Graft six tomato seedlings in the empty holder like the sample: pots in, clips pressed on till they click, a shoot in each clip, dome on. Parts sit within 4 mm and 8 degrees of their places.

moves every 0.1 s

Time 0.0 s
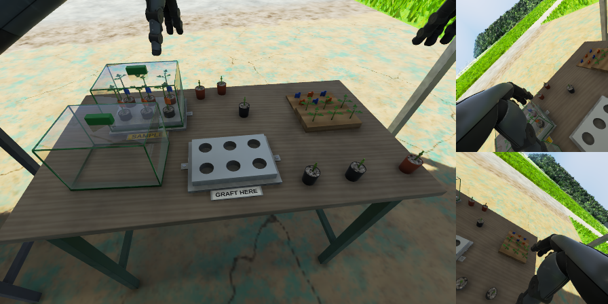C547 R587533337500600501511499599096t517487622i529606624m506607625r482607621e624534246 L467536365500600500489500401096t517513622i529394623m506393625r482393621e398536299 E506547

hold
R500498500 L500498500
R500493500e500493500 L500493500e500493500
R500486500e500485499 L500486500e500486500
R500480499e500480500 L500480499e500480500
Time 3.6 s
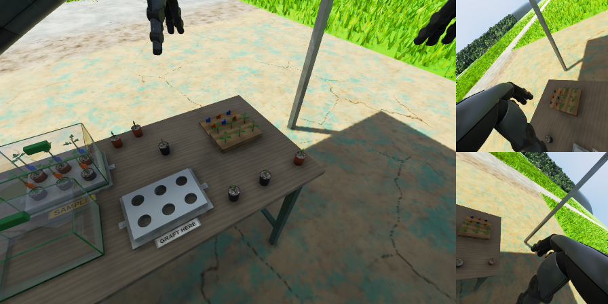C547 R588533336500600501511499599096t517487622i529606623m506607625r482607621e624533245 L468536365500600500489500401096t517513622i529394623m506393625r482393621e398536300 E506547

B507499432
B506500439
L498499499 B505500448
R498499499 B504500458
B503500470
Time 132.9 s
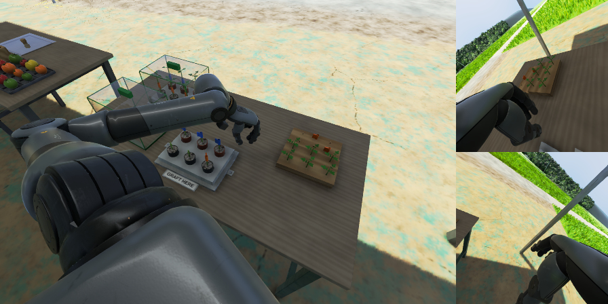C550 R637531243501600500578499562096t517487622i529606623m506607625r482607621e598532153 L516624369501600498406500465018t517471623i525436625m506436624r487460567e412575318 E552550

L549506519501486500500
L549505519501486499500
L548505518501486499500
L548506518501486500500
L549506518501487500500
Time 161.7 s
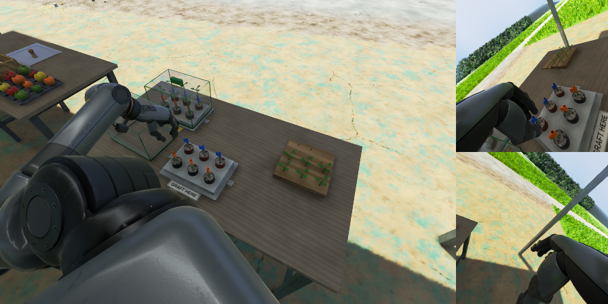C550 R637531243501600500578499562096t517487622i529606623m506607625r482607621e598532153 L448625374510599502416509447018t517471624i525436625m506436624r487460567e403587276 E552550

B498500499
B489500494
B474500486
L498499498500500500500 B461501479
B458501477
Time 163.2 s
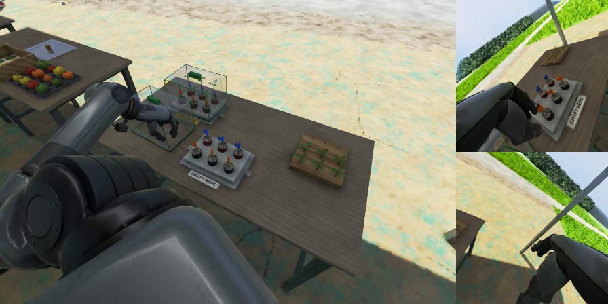C550 R637531243501600501578499562096t517487622i529606623m506607625r482607621e599532153 L449625374510599502416509447018t517471624i525435625m506436624r487460567e404587277 E552550

hold
hold
hold
hold
hold
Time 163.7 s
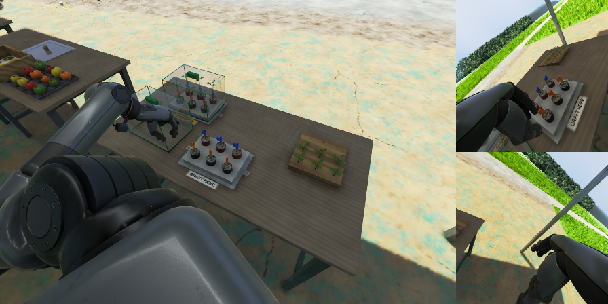C550 R637531243501600501578499562096t517487622i529606623m506607625r482607621e599532153 L448625374510600502416509447018t517471624i525435625m506436624r487460567e403587277 E552550

hold
hold
Lt500503501i501495501m500502498
Lt499515502i501482503m500513488
Lt500530501i503469501m500520470
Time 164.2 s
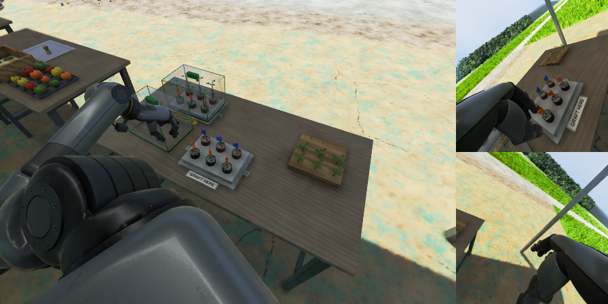C550 R637531243501600500578499562096t517487622i529606623m506607625r482607621e598532153 L448625374510600502416509447023t517474625i526430626m506440621r487460567e403587276 E552550

Lt500535498i503467498m500516462
Lt501528497i503476496m500507464
Lt500517496m500500480
Lt500508498m500500491
Lm500500497
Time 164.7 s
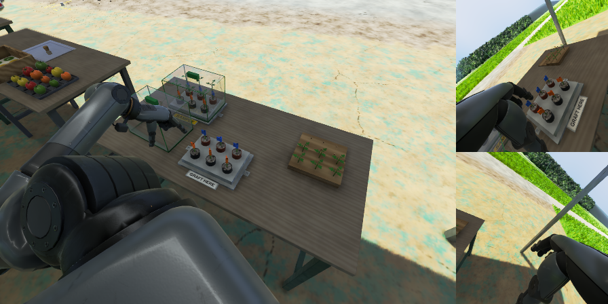C550 R637531243501600500578499562096t517487622i529606623m506607625r482607621e598532153 L448625374510600502416509447070t517512622i529395624m506456577r487460567e402587276 E552550

hold
hold
hold
L509501499501500500500t500497501i499507501
L520503497502501500500t500492502i499512501
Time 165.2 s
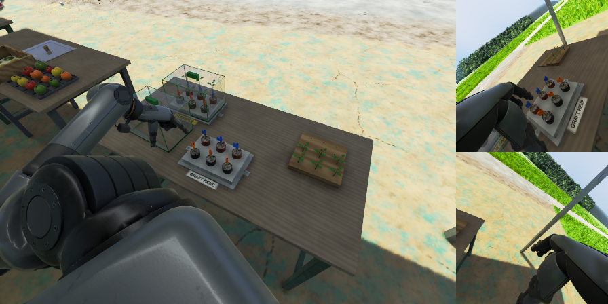C550 R637531243501600500578499562096t517487622i529606623m506607625r482607621e598532153 L451625374510600502415510448068t517512622i529399625m506456575r487460567e403587276 E552550

L532505495503501500500t500488502i499515501
L542505494504501501500t500490501i499512500
L549506493505502501500t500489500i499512500
L552507493506502500500t500490500i499512500
L552507493506502500500t500490500i499512500
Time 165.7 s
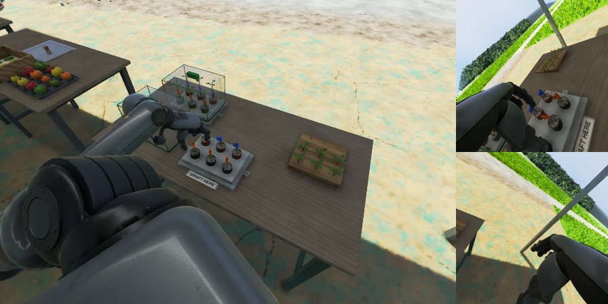C550 R637531243501600500578499562096t517487622i529606623m506607625r482607621e598532153 L472628371509599510414512451043t517496624i527417625m506456575r487460567e406591277 E552550

L552507493506502501500t500489500i499512500
L553507493506502501500t500490500i499512500
L553507492506502500500t500492500i500505500
L552507492506502500500t500492500i500504500
L552508493506502500500t500491500i500502500
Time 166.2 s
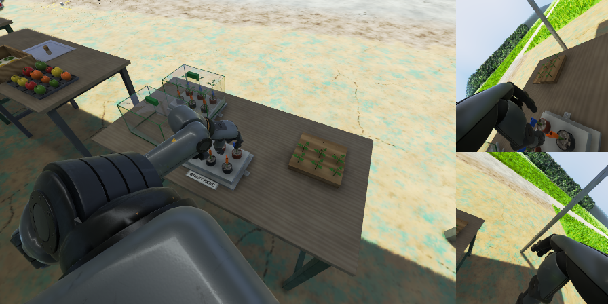C550 R637531243501600500578499562096t517487622i529606623m506607625r482607621e598532153 L503633367508597521412517456022t517482624i525431625m506456575r487460567e414601284 E552550

L552508493505502500500t500500499i500504499e531526511
L552507493505502500500t500494499i499509498m500501498r500500498
L553507492506502501500t500496500i500500499m500501500r500501500
L553508492506502501500t500494499i500503499m500500499r500500499
L552508492506502500500t501488498i500508498m500500497r500500498
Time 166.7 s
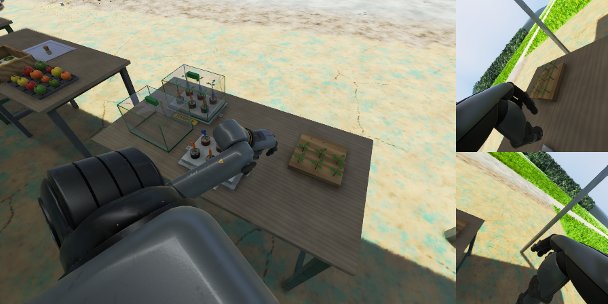C550 R637531243501600500578499562096t517487622i529606623m506607625r482607621e598532153 L532637363508595530410520461012t517474623i525436624m506456574r487460566e433614290 E552550

L552508493506502500500t500499500i500498501m500499500r500500501
L552507493506502500500t500495499i500502500m500500499r500500499
L552507492505502500500t499505501i501492502m500500502r500500502
L552508492505502500500
L552508493506502501500
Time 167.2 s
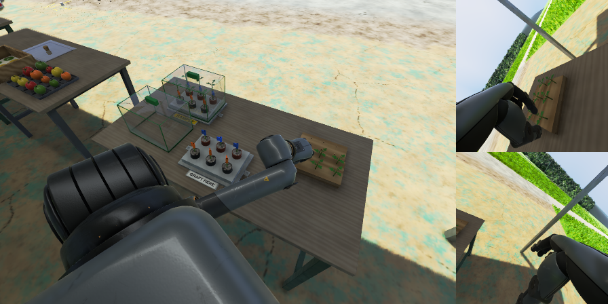C550 R637531243501600500578499562096t517487622i529606623m506607625r482607621e598532153 L557641359508592539409522466011t517473623i525435625m506456574r487460566e454621294 E552550

L552507493506502501500
L552507492506502500500
L552508492506502500500e536497512
L551509492506502500500e534494517
L547511493506503500500e531491519
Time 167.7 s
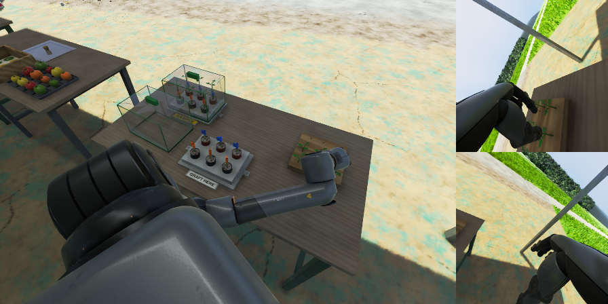C550 R637531243501600500578499562096t517487622i529606623m506607625r482607621e598532153 L588645355508587549407525472013t516474623i525433625m506456575r487460567e476620299 E552550

L541512494505502500500e529491514
L529512497503501500500e521492512
L517511498e511494511
L506507500e502496508
hold
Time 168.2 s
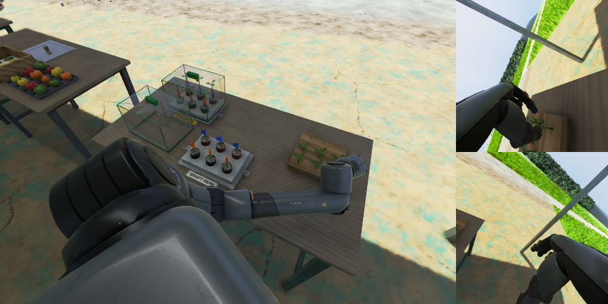C550 R637531243501600500578499562096t517487622i529606623m506607625r482607621e598532153 L600650354509585553407525475013t516474623i525433625m506456575r487460567e485617305 E552550

hold
hold
L499507504
L499514508
L500517511
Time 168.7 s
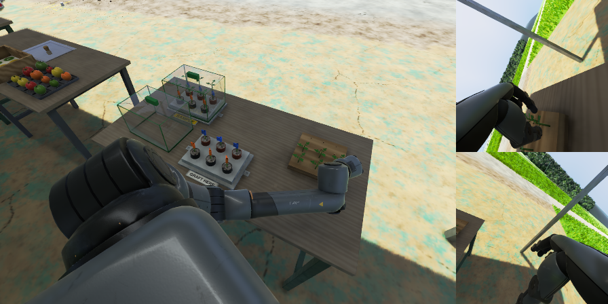C550 R637531243501600501578499562096t517487622i529606623m506607625r482607621e598532153 L599654356509585553407525475013t516474623i525433625m506456575r487460567e485617305 E552550

L501517511
L501516510
L501514508
L501508505
hold
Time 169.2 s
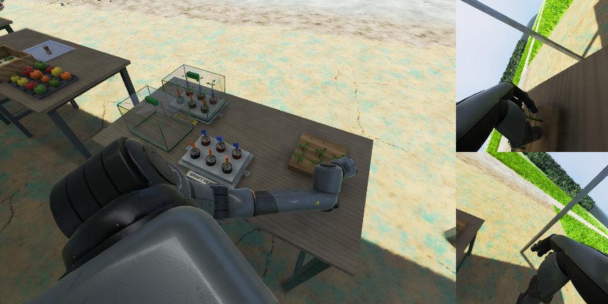C550 R637531243501600500578499562096t517487622i529606623m506607625r482607621e598532153 L600661360509585552407525475013t516474623i525433625m506456575r487460567e488616306 E552550

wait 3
Lt500497500i500502500
Lt500495500i499505500
hold
Lt500496500i499505500
Lt500497500i499505500
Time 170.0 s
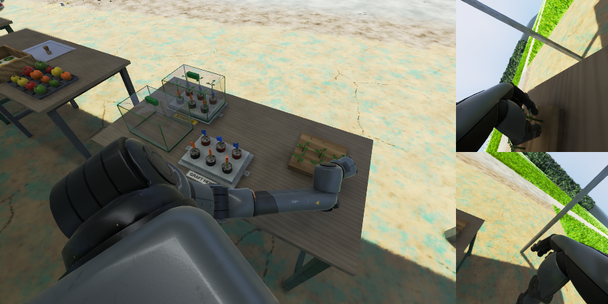C550 R637531243501600500578499562096t517487622i529606623m506607625r482607621e598532153 L600661360509585552407525475006t517470623i525438625m506456575r487460567e488616306 E552550

Lt500497500i499505500
Lt500497500i499505500
Lt500496500i499505500
Li499506500
Lt500496500i499506499
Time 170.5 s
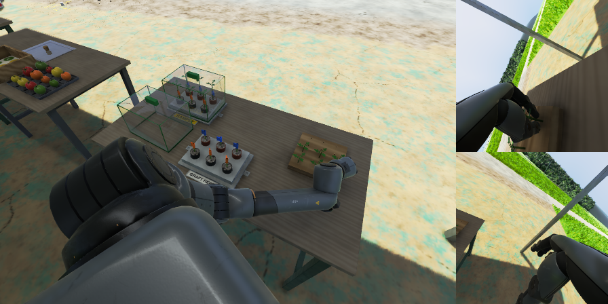C550 R637531243501600500578499562096t517487622i529606623m506607625r482607621e598532153 L600661360509585552407525475000t517465623i524445625m506456575r487460567e488616306 E552550

Lt500496500
Lt500496500i500502499
Lt501499499i500503499r500500499
Lm500500499r500500498
Lm500500498
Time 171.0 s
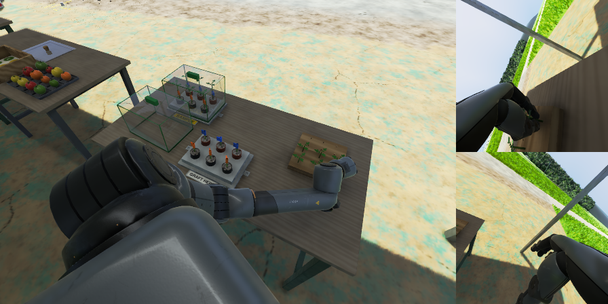C550 R637531243501600500578499562096t517487622i529606623m506607625r482607621e598532153 L600661360509585552407525475000t517463623i524447625m506456575r487460566e488616306 E552550

hold
Lt500499500m500500498r500500499
hold
hold
L499494500
